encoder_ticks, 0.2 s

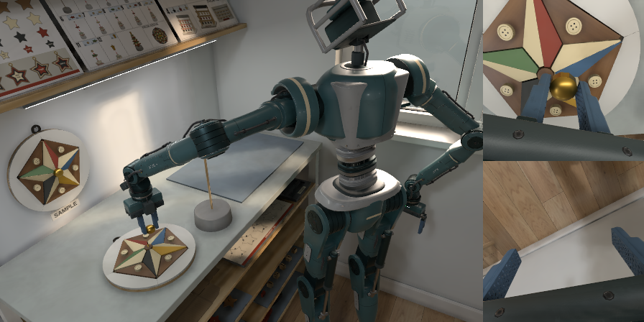R joints -44 38 -22 91 -163 36 -80, 38 -333 635, 0 2 -100, 95 33 1, 110. L joints 77 115 -108 80 101 -62 157, 132 701 958, -1 1 -100, 26 -97 -1, 31. Torso joints 511. Base. Camera -879 750 1700, 82 -31 -48, -39 -92 -8
1550,2485,1800,3085,191,2462,1138,110,2928,3354,814,2959,3194,1344,3831,31,511,0,0,2048

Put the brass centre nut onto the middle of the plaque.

1550,2485,1800,3084,192,2462,1137,110,2932,3358,787,2909,3222,1353,3838,27,511,0,0,2048
